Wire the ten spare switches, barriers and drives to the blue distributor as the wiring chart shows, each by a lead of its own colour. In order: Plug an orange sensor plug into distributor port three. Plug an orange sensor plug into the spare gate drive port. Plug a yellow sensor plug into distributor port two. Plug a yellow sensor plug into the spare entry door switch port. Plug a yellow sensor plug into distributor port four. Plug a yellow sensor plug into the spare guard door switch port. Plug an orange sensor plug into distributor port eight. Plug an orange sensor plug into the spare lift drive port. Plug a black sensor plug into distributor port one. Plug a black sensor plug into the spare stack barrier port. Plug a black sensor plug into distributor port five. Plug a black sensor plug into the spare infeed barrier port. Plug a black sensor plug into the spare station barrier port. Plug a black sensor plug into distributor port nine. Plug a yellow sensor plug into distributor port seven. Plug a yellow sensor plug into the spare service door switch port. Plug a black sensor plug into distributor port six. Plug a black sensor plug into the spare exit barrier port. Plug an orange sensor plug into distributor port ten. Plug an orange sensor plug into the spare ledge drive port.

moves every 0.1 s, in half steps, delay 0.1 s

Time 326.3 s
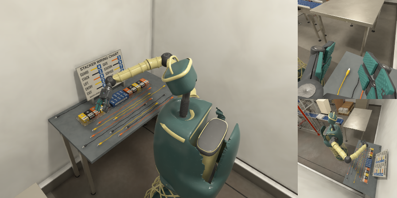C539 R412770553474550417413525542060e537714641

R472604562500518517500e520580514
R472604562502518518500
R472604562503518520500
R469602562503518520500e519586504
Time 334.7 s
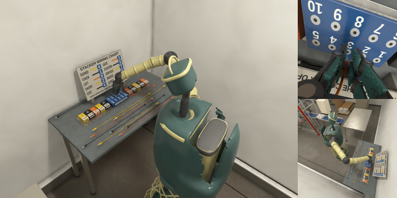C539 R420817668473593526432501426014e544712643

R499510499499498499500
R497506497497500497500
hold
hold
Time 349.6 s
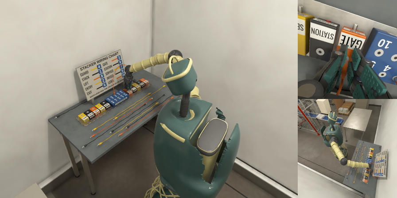C539 R447821692487598512433500426012e553709644

R499510499497500497500e493514502
R499518499e496520504
R500524500e497516503
R500528500
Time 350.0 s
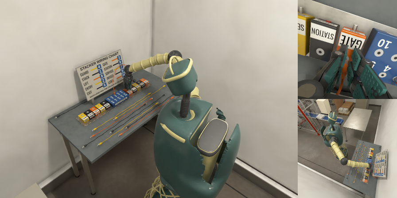C539 R447821692488599512432501426012e552710644

R499528501
hold
hold
R500524500
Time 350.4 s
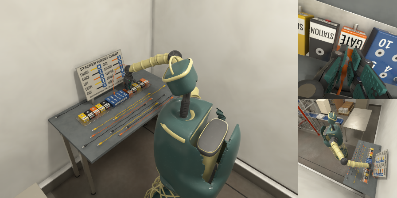C539 R447822693488598512433501426012e552710644

hold
hold
R500514500
R500508500
R499502499
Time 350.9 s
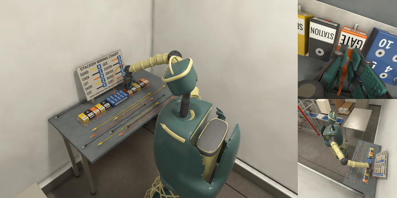C539 R447822693488599512433501426012e552710644

R497496500
R494496500
R492496500
R492496500
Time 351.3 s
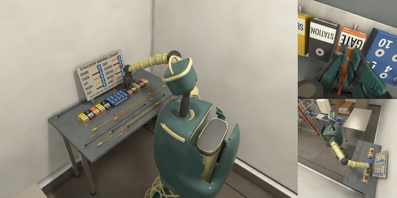C539 R447822693490599510433501426012e551710644

hold
hold
R499498499500500500500
R504500496499500499500
R507500493497498497500
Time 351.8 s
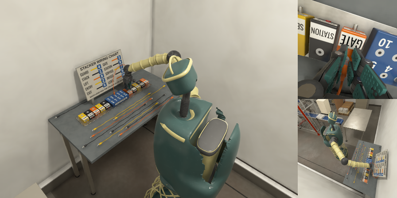C539 R447822693490599510432501426012e550710644

R507502493494498495500
R507504493493500493500
R507504493
R505506491496500496500
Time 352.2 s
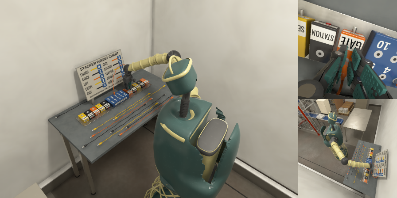C539 R447821692492599508433501426012e550710644

hold
hold
hold
hold
R504510496
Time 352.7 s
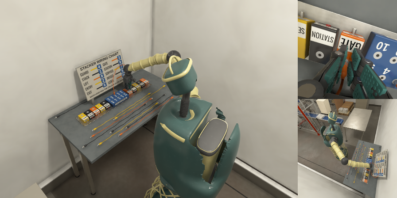C539 R448821692493600507433501426012e550710643

R504512496
R506512497
R504512498
R504514498
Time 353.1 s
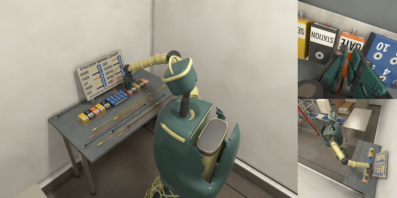C539 R448821692493599507433501426012e550710644

R501514499
hold
R501516499
R501516501
hold
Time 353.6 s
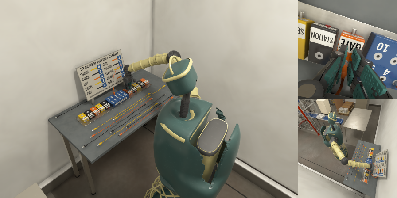C539 R448822692493600507433501426012e550710644

hold
hold
R500516500
hold
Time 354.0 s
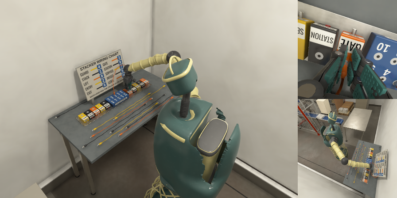C539 R448822692493600507433500426012e549711644

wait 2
R500504500
R500500500499500499510
R500498500499500499509
hold
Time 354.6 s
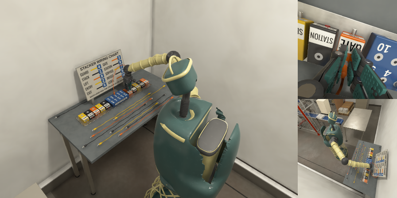C539 R448823692494600506433500426014e549711644

hold
R500494497
R501480499
R503458497
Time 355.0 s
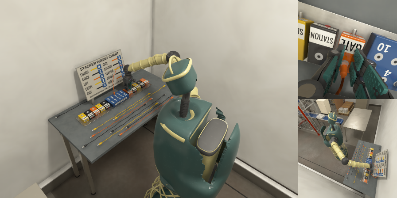C539 R448822692494600506433500426021e549711643

R504428496501498499500
R510408495505494494539e521454492
R530412498514484480500e514448488
R548430499523472467500
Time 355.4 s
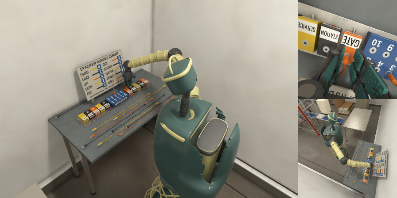C539 R449808691496600508434503425023e553703642

R554452501527466460500
R555468500528464458500
R555476500528464458500e484452479
R557478501527466457500e482460481
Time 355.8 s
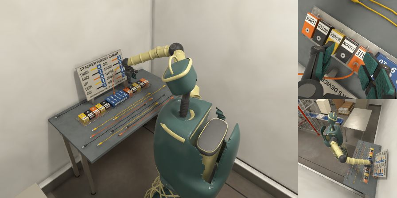C539 R459798692514596525455529416060e552690638

R555484503526466455500e478462479
R554490501521464454500e475466479
R552498500517464453500e473474482
R552506500513466452500
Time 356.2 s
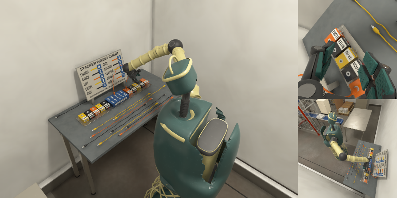C539 R473794692534579552496556417060e549682634

R551520499506468447500
R548532499498472446500e450504489
R544544497493476446500e447518494
R542552499489478445500e442530497
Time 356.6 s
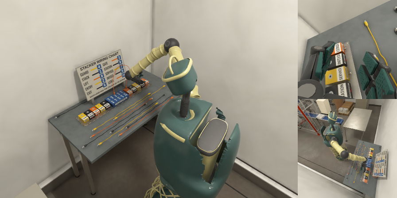C539 R484798693545561565538554424060e541679631

R538558497483480445500e438538496
R535560498481484447500e438546496
R530554498484486452500e440546496
R527544498486488459500e450542497
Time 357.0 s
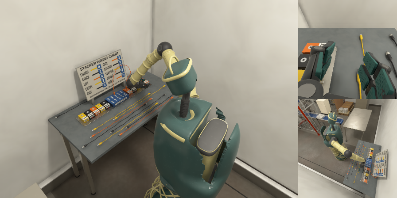C539 R493811693557547567566523428060e528687630

R521532498491490469500e467534500
R513520498494494480500
R506510497497498492500
hold
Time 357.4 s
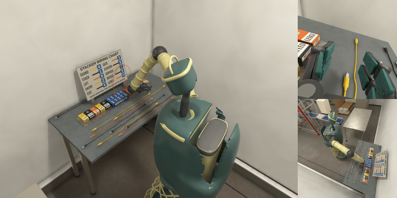C539 R498819693562538568574500433060e520694630

R501498499500500500500
hold
R500500497500500500462
R501510493
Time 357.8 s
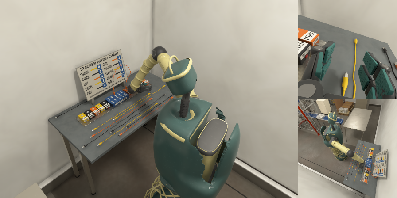C539 R498819693562537569574499433060e520695629

R504520490
R507532487500502500500
R508538483e490528505
R505536486e490528505
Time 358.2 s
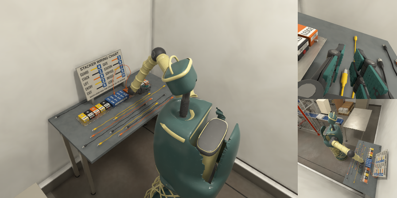C539 R499823691563537568574499432022e518698630

R503532491e492524503
R500524494e493524504
R500520497
R500510500
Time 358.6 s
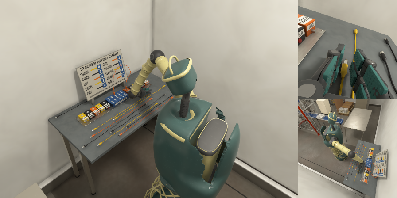C539 R500831689563537568573499432022e516703630

hold
hold
R500500497500500500478
hold
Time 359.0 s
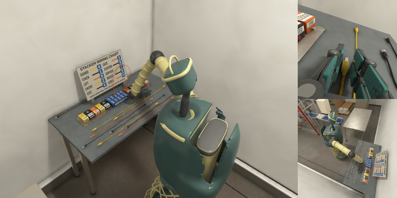C539 R500832689563537568573499432022e516704631

hold
R500498500
hold
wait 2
R494484492
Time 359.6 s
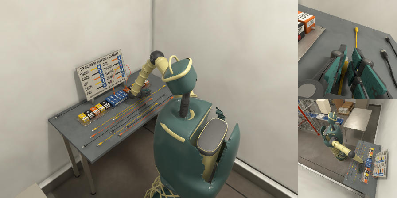C539 R500832689563537568573499432013e516704631

R485466483
R472442474500502503500e504454487
R462428467500506506500e508448486
R445424465500518517500e512454490
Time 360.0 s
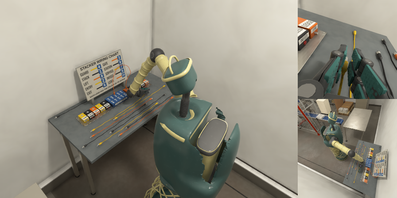C539 R495823685563539567573500432013e516698629

R430432467499532530500
R424446475498538537500
R426458480498540540500
R427462481497540541500e524494509
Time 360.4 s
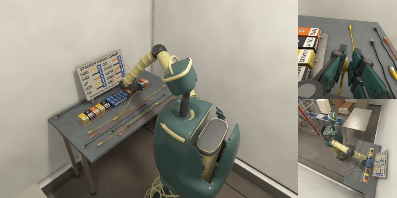C539 R481810678566554552554514417013e519689627

R427464481498540542500e527498512
R429464482498540542500
R427464481498540542500
R426464482498540542500
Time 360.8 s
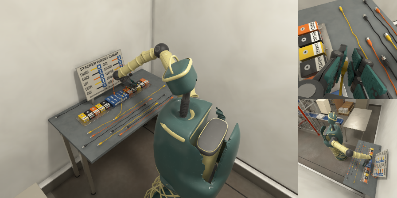C539 R465802674559574531520524405013e524688629

R426464482498540542500
R424464481497540544500e527498509
R424464481497540544500e529500510
R426464482498540542500e527498509
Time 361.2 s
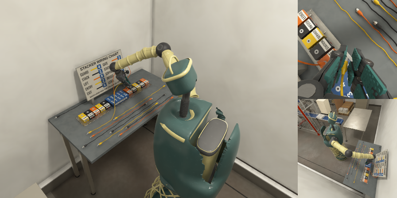C539 R448794669539591515483523404013e527687630

R426466482500538544500
R426480482501536545500
R426500482504534548500
R427532484510530551500
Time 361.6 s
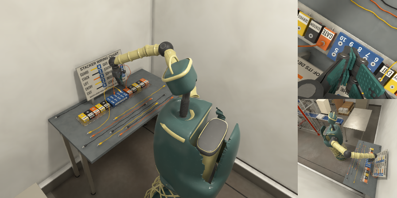C539 R432788665512599508451512414000e532686631

R452538490511518535500
hold
hold
hold
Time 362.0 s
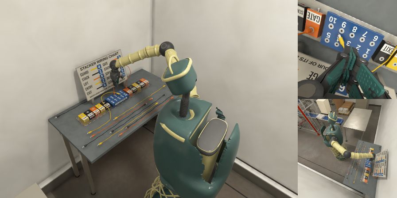C539 R424793664494599512440506421000e534686632

R499498499500500500500
R499500499
hold
R501502499500498500540
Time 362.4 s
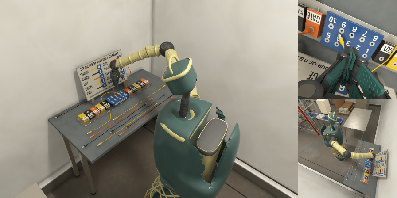C539 R424793664494599512440506421000e534686632

R503504503499492499540
R504510507497484497540
R507518510498478496522
R512522514497470494500
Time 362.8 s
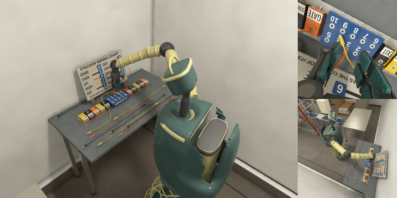C539 R424795665494599511447506416043e534687632

R512526517496464496500
R513528518496460496500e510538518
R515530517496458493500e509540517
R515530519496460493500
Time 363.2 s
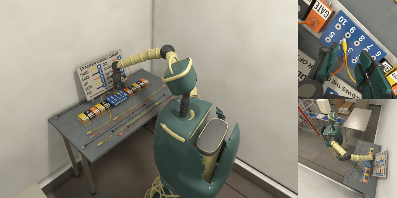C539 R427801669495600506473505404043e536694635

R512530517494460495500
R512526517496462496500
R512522514496468496500
R509518511498474496500
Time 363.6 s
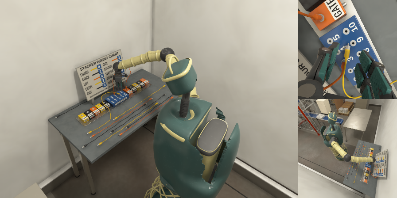C539 R430807673498600501503501400043e536701638

R506512505500482497500
R503506503499490499500
hold
hold
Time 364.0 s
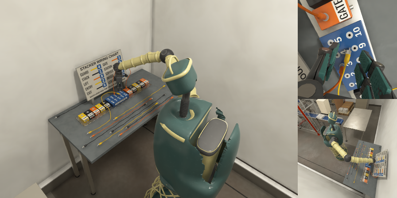C539 R431810674500600500514500401043e536704639

hold
R498510496500500500480
R497520492e496512502
R495530490e493516502
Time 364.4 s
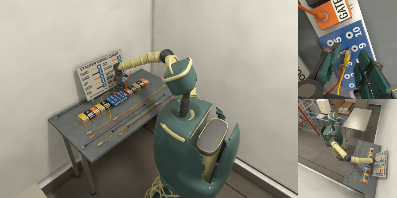C539 R431811674500600500514500401029e535705639

R494532492e490518502
R496532493e489516500
R497528494e492514500
R500522497e496512502
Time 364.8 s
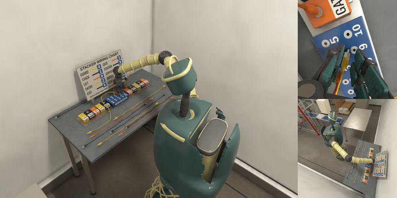C539 R430818673500600500514500401023e533709639

R500520497e496512502
R499512499
hold
hold
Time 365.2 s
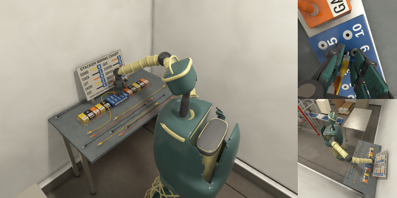C539 R430822673500600500514500401023e532711639

R501496499500502500476
R501498499
hold
hold
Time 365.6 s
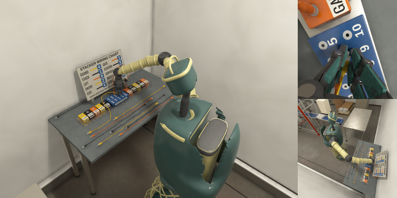C539 R430822673500600500513500401012e532711639

hold
hold
R504484493
R511466488
R519444482501498499500
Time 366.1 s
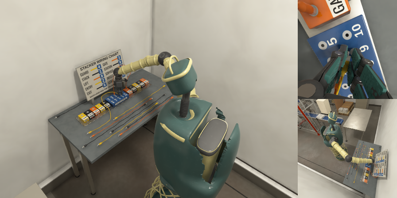C539 R430821672500600500513500401012e533710639

R531428479503496497500e542454502
R553424484505488489500e552450500
R576430492508476480500
R591448506512464473500
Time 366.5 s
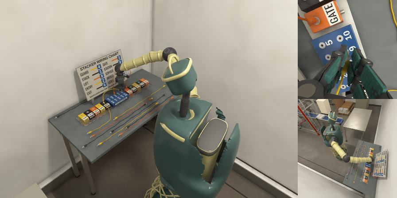C539 R438807669503600503518502402012e542700639

R598468516516458466500
R603488525516458463500e530472495
R604504532516458466500e535484500
R602528538515464470500e530494503
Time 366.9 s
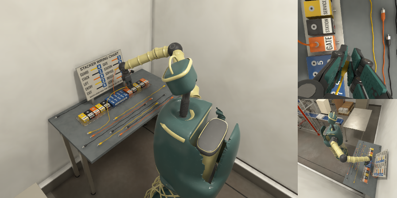C539 R459799672521596517547506412012e551690638

R595548543513470474500e523504505
R585564544509474479500e519518509
R575572543508480483500e514526511
R560578535507484487500e503532511
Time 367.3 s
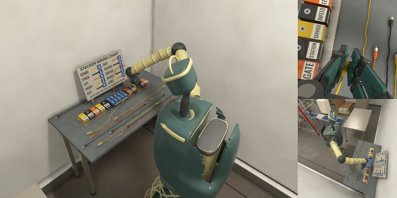C539 R479809681532589533568502426012e558691640

R545580526505488491500e493534510
R523570513504494496500e483534509
R507556501e482532508
R500538497
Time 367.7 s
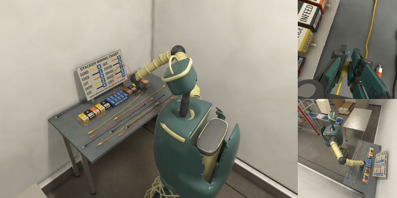C539 R489826687536585539574500432012e557699642

R501526499
R501512499
hold
hold
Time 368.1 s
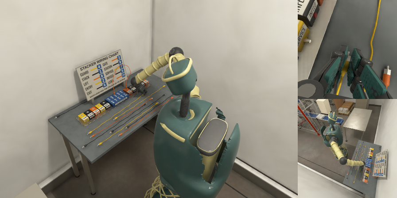C539 R489833687535585539574500432012e554702642

R499498499
hold
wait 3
R500498497500500500510
R499498499500500500509
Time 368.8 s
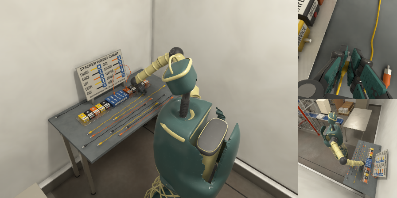C539 R489833687535585539574501433012e554702642

R500498500
hold
R500496497501500499500
R500482497504500496500
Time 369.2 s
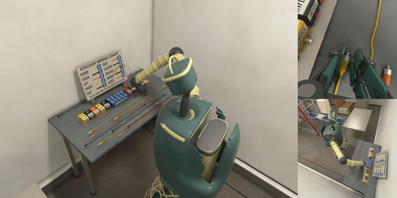C539 R489833687535585539574500433021e554702642

R499464499510500490539
R496452499519500482500e461474486
R493450499526500475500
R487462499533500468500
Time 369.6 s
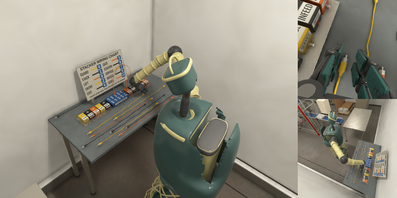C539 R489826687541579546574500433040e550698640

R482474499539500465500e379500465
R481484496537500466500e386516467
R484490496532500469500e403522469
R490492496523500478500
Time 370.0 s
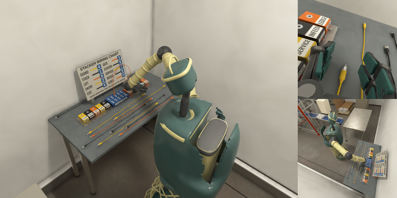C539 R486820687557553563574500433060e528697634

R493494496515502487500
R497498497508502494500
R499498499503500497500
hold
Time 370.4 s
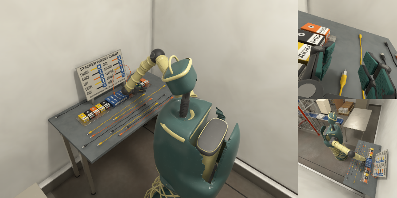C539 R485819687563538568573501432060e517700630

hold
R501510496500502500462
R503522494500504500500
R504534493500506500500
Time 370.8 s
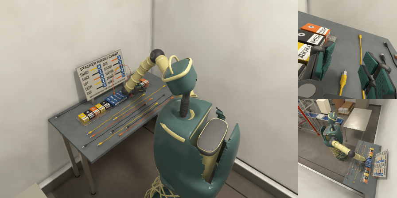C539 R485820686563538568573500432059e516701630

R505540491500506500500e492536506
R505538491500506500500
R504532496
R500524497
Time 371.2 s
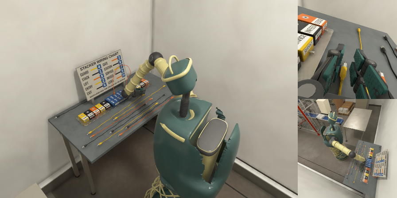C539 R486828685566537565570500428022e514708630

R500518497
R499508499
hold
R501500499
